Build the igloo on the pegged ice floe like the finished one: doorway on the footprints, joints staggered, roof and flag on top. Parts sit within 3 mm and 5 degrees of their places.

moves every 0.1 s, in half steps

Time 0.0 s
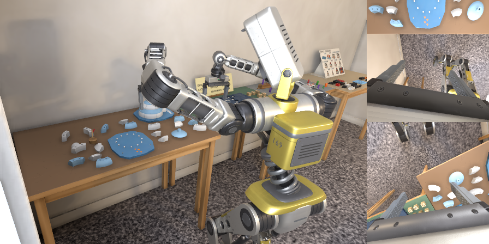C527 R548624562500600500407500463110e618586558 L479605486500600500593500536110e487561415

hold
R500494500 L500494500
R500480500e500482500 L500480500e500482500
R500464500e500464500 L500464500e500464500
R500452500e500454500 L500454500e500454500
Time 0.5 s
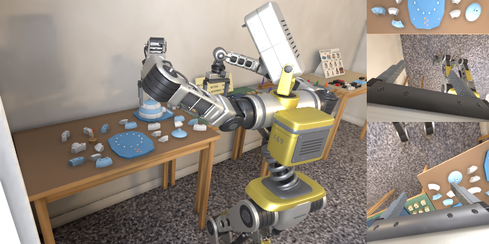C527 R548618562500600500407500463110e618582557 L479600486500600500593500536110e487557415

R500450500e499452498 L500450500e501454502
R500454500e499456498 L500454500e501456502
R500462500e500462500 L500462500e500460500
R500476500e501468502 L500476500e497466497
L500490500
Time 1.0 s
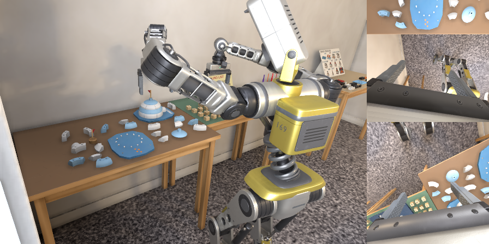C527 R548608562500600500407500463110e618571557 L479590486500600500593500536110e487546415

hold
hold
hold
hold
B500500501
B501500507
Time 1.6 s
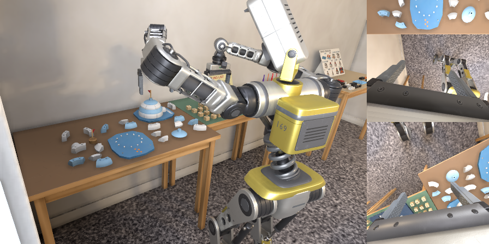C527 R548609562500600500407500463110e618570558 L479590486500600500593500536110e487546415

B502500516
B502500526
L499500498 B503500535
R499498498 B504500544
B505500551
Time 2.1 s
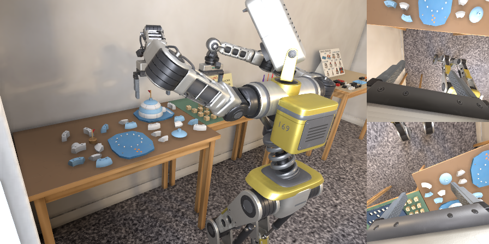C527 R536608557500600500411500454110e607570560 L476590474500600500589500546110e492546404

B506500558
R499500498 L500500497 B506501565
B507501571
B507501575
B508500578
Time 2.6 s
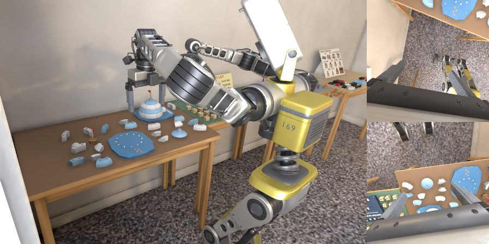C527 R512608542500600500426500433110e579570562 L474590446500600500575500567110e507546382

B508500580
B508500581
B507501581
B507501580
B507501578
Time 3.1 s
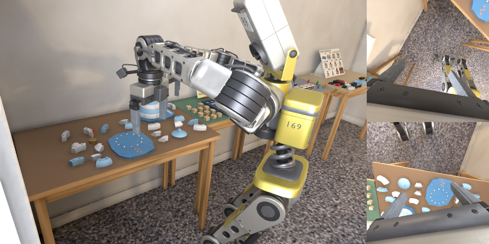C527 R488608515500600500449500414110e547570555 L481590412500600500551500586110e532546362

B507500574
B507500569
B507500564
B506501557
B505501550
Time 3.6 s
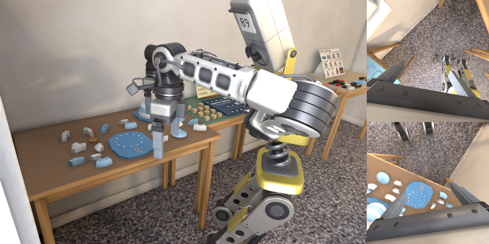C527 R476609489500600500472500404110e522570542 L494590387500600500528500596110e556546351

B504500542
L498500501 B503500533
R500500503 B502500524
B501500515
R500500503 L498500501 B502500506
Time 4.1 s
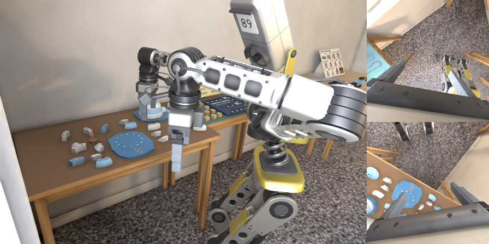C527 R472608476500600500484500401110e512570534 L502590377500600500517500599110e568546348

B509500500
B522500499
B537500500
L496502501 B549500500
B557500500
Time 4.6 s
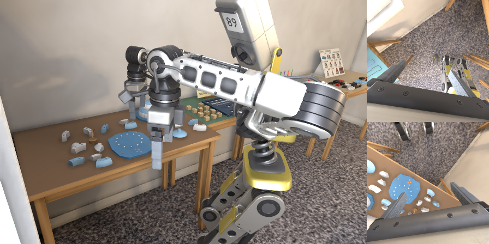C527 R458608479499600500484500401110e498570536 L488590380500600500517500599110e553546351

B560500500
B558500501
B552500500
B543500500
B530500500
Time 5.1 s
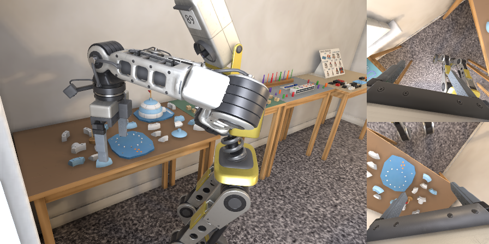C527 R429609484500600500484500401110e469570541 L459590385500600500517500599110e524546356

B515500500
B505500497
B503500487
B508500474
R497502503 B513499461
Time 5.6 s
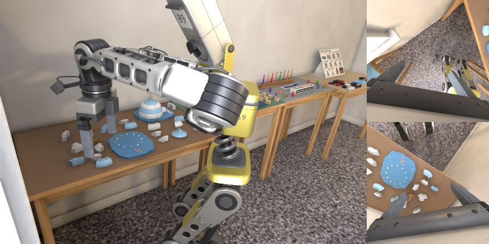C527 R425608488500600500480500402110e466570545 L451590389500600500520500598110e515546357

L495500504 B518499450
R500500503 B522499441
R500500503 L498500501 B524499433
B526498428
B527498425
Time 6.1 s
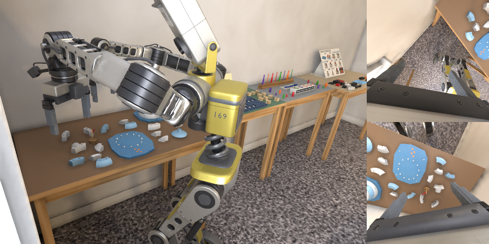C527 R419608518500600500458500409110e473570564 L422590415500600500542500591110e477545370

B527498424
B526498425
B524498428
B522499434
B520499443
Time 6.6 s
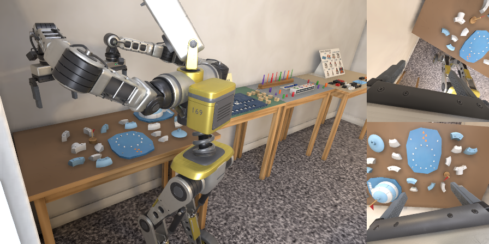C527 R423609554500600500435500424110e487570583 L398590454500600500565500576110e439545395

B517499453
B513500464
B508500476
R499500496 L502500496 B503500489
L502500496
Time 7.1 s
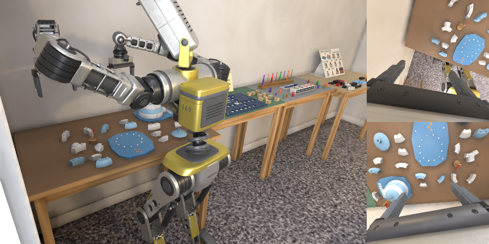C527 R427609569500600500427500432110e495570590 L391590473500600500574500568110e424545409

hold
hold
hold
hold
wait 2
L497504500502496499500
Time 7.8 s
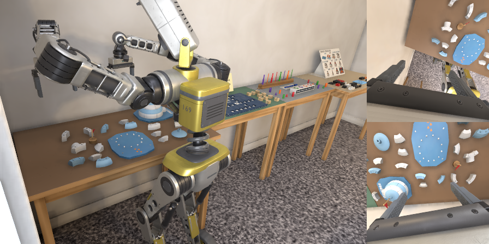C527 R427609568500600500427500432110e494570590 L391590472500600500574500568110e424546409

L493512498503490497500
L486522496506482498500e491524492
L480532496507476496500e484538488
L476542497508470493500e480548489
L476554500508462491500e477554491
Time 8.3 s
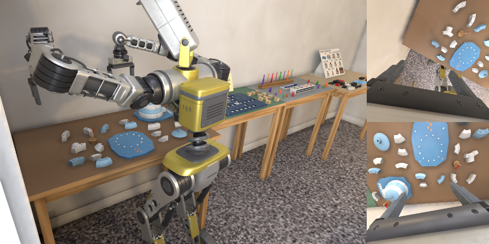C527 R427609568500600500427500432110e494570590 L387597471503600506560493580110e421553407

L477566507508458488500e473560494
L478574517507458486500e467568499
L481582527504456486500e463574509
L486588539503456485500e459574520
L491590550500458484500e457574527
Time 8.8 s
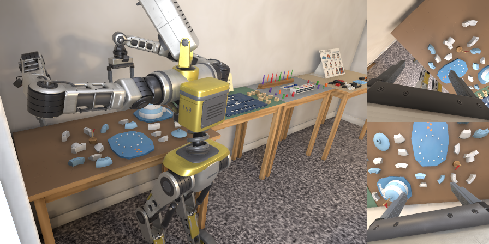C527 R427609568500600500427500432110e494571590 L382618477512598514522483596110e412572408

L497590561497460487500e455566539
L505588570492464491500e454564548
L510582576489468494500e455558558
L514572578489470496500e457542566
L517562578489474502500e463530567
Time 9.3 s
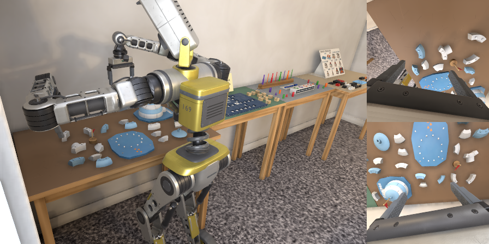C527 R427609568500600500427500432110e495570590 L382639494517598512491489599110e400588422

L518556572488478505500e467522569
L516548568488480508500e471514570
L514538562489484509500e475508569
L513530552492486512500e482504558
L510524542493488514500e487500549
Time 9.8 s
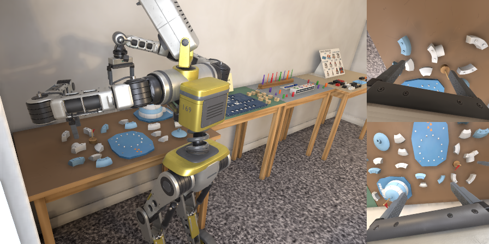C527 R427609568500600500427500432110e494570590 L387652513508600503472499596110e392591440

L506518534495492512500e489492542
L504512526495494510500e492494533
L502506517498496507500e496496522
L501502507500498503500
hold
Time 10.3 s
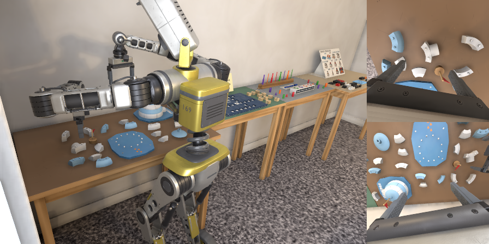C527 R427609568500600500427500432110e494570590 L388655519500600500467500594110e390590448

L500500500
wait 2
R508482512500510500500e508478503 L492504499500484500500
R517464525500524500500e522464510 L486508499500468500500
R532468546500544500500e541460523 L480516499500454500500
R547484563500562500460e556468534 L475526498500448500500
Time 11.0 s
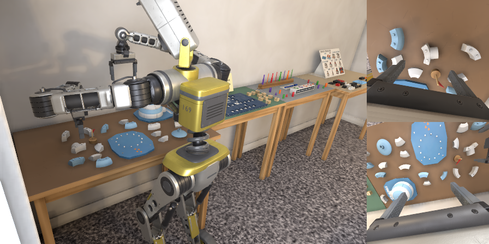C527 R430604572500600500419500442110e499564592 L386656519500600500452500588110e391591448

R550492573500570500460 L476538497500452500500
R550496573499570498460 L483546499500464500461
R550498573499570498477 L490546501500478500500
R551500575500570500500 L496538501500490500500
R551500575500570500500 L499524498
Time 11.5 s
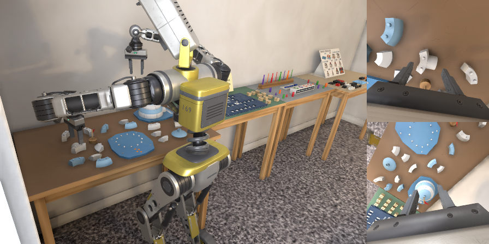C527 R445602594500600500400500509047e515563601 L381668519500600500426500567071e391595450

R550500573500572500500 L500512500
R550500573500572500500 L500506500
R550500573500570500500
R551500575502570499500
R551500575502570499500
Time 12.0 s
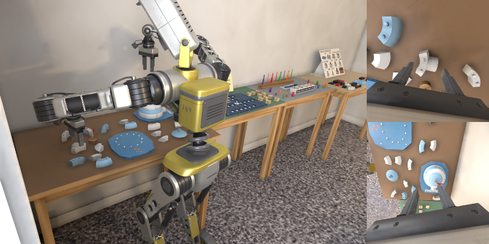C527 R458602614500600500427500569047e528564606 L381670519500600500426500567071e391596450

R552500572500570500500
R552500572500570500500e536496505
R550500573500570500500
R550500573500570500500
R551500575500572500500
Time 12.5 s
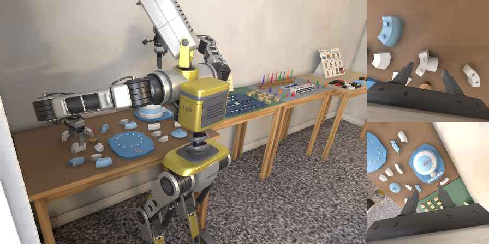C527 R472602634500600500485500599047e537564608 L381670519500600500426500567071e391596450

R551502575500572500500
R550510573502570499500
R549526572500568497500
R545558567500562500500
R540588558500556500500
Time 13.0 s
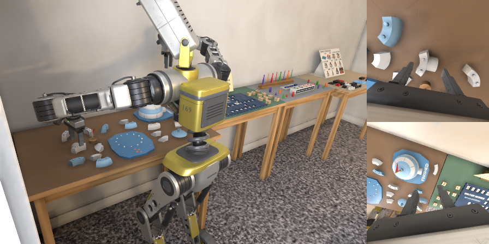C527 R485609653500600500548500588047e540567609 L381670519500600500426500567071e391596450

R532606546502544499500
R523614533502530499500
R514618522501520502500
R510620515501516502500
R508622512500512500500
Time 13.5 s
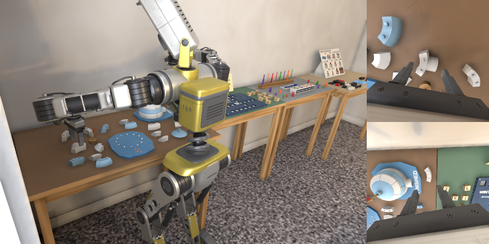C527 R490636662500600500570500572047e541581611 L381670519500600500426500567071e391596450

R505620509500508500500
R501606504
R501586502
R500564500
R500546500
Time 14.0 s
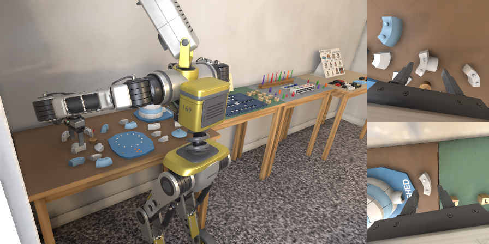C527 R492666663500600499573500568047e536593609 L381670519500600500426500567071e391596450

R498526501
R501514502502502499500
hold
R500502500500500500500
hold
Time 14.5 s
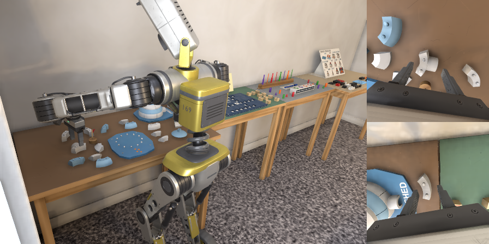C527 R492670663500600500574500568047e535595609 L381670519500600500426500567071e391596450

hold
hold
L500514500
L500528500
L499536498
L500534500
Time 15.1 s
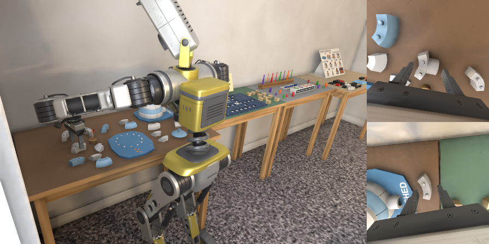C527 R491670663500600500574500568047e535595609 L381675519500600500426500567071e391598451

L500526500
L502520499
L500512500
L500506500500500500473
hold
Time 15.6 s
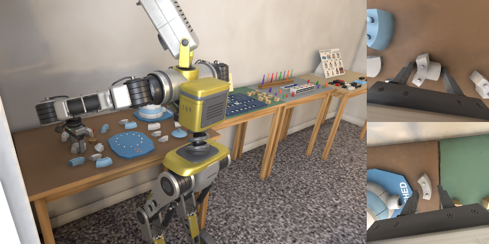C527 R492670663500600500574500568047e535595609 L381679519500600500426500567060e392600452

L500500500
hold
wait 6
L500494500500502500500
L506476500500510500500
L517456501500522500500
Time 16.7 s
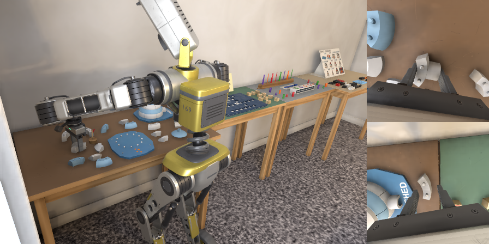C527 R491670663500600500574500568047e535595609 L381677519500600500428500569050e392599451

L531452502500542500500e495472494
L544460502500560500500e496478495
L551472504500568500500e499490498
L552482502499572498500e498492501
L551488504499572498500
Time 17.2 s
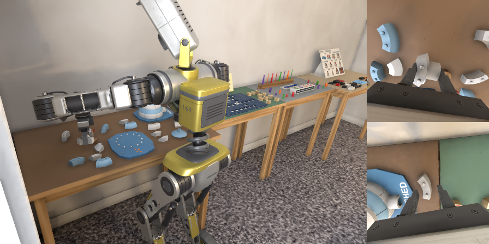C527 R492670663500600500574500568047e535595609 L391668520500600500467500594050e391594450

L551494504500572500500
L552498502500572500500
L554498501500572500500
L554500504499572498500
L552500505499572498500
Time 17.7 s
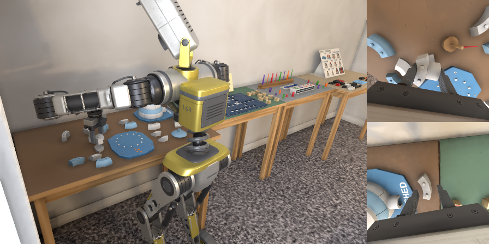C527 R492670663500600500574500568047e535595609 L407667521500600500540500592050e390595453

L554500504500572500500e497498518
L552500502500572500500e497496521
L551500504500572500500e497498521
L551500504499572498500
L552500502499572498500
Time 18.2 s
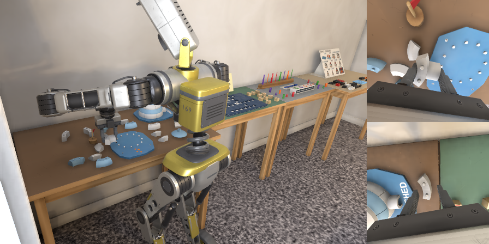C527 R492670663500600500574500568047e535595609 L421667522500600499589500546050e390595459

L554500504502572499500
L552500505502572499500
L552500502500572500500e503498540
L552500502500572500500
L551500504500572500500
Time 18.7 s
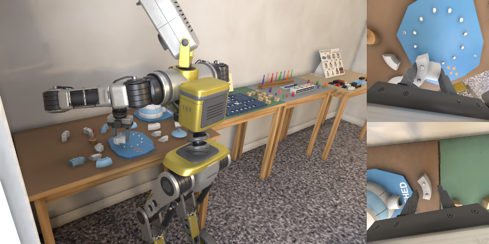C527 R492670663500600500574500568047e535595609 L435667523500600500598500480050e391595468

L552502502500572500500
L551504504500570500500
L548508503500566500500
L542508503500558500500e511500543
L533512501499544498500e509502532
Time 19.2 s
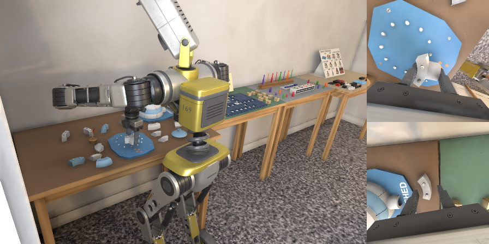C527 R492670663500600500574500568047e535595609 L448669523500600500567500426050e393597480

L520512501502528499500e509506519
L508512501502514499500e505504509
L503510500
L500506500
hold
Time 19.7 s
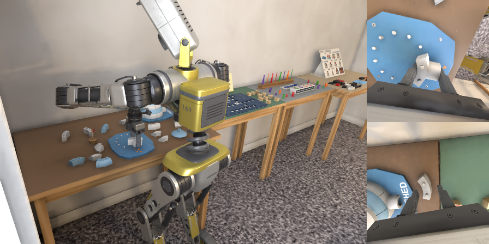C527 R492670663500600500574500568047e535595609 L451671524500600500557500418050e394598483

hold
R497514497 L499508498
R496528495 L499516498
R499536496 L497516500
R499534498 L498510501
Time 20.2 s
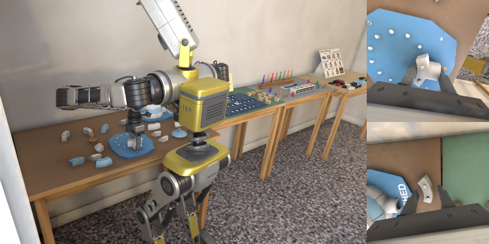C527 R491675663500600500574500568047e533598608 L450674523500600500557500418050e394599483

R499526498 L500508500
R500518500 L500508500
R501510502 L500508500
R500506500500500500473 L500508500
L500508500
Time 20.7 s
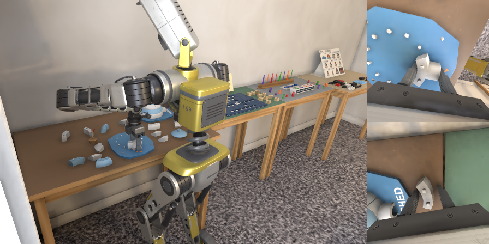C527 R491679663500600500574500568039e530601607 L450676523500600500557500418050e395600482

L500506500
hold
L500506500
hold
hold
L500500500
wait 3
R500474500 L500502500500500500512
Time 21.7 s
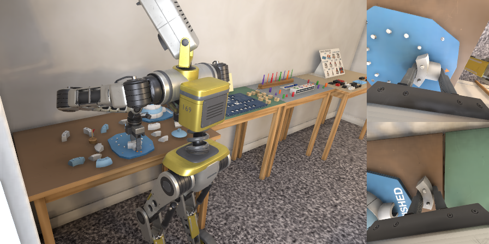C527 R491679663500600500574500568025e530601607 L450676524500600500557500418050e395600483

R500446500 L500504500
R499416498
R495398488 L502500499
R483402459500496500500 L500498500
R471422430500492500500 L500492500
